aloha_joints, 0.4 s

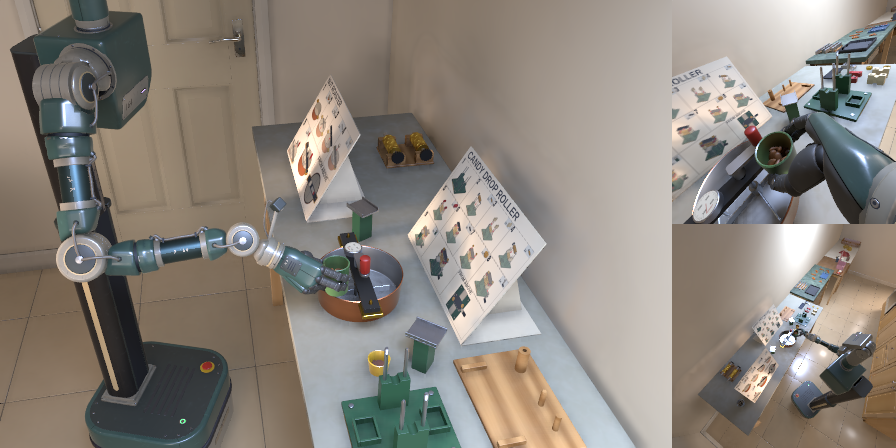R joints 8 30 -22 98 -1 -37 100, 612 -176 132, 57 56 -61, 72 -69 3, 50, tips 15 12 124, 23 78 125, 6 78 125, -10 42 56, -22 42 51. Torso joints 846. Base. Camera 812 -1260 1048, -15 80 -58, 98 18 0
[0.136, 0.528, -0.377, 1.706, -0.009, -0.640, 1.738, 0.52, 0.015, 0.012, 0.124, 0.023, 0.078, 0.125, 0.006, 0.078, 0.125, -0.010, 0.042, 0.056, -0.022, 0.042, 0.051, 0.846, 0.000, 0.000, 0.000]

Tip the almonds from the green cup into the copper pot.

[0.114, 0.451, -0.396, 1.728, -0.406, -0.680, 1.653, 0.37, 0.016, 0.031, 0.122, 0.023, 0.069, 0.124, 0.006, 0.069, 0.123, -0.011, 0.042, 0.056, -0.021, 0.041, 0.051, 0.846, 0.000, 0.000, 0.000]
